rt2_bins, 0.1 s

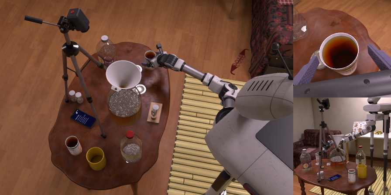R 930 -179 84, 77 1 -64, 2 -100 2, 110. Base. Camera 45 622 1639, 38 -33 -86, -65 -76 0

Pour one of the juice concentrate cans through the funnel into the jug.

0 130 128 124 128 128 128 0 128 128 128
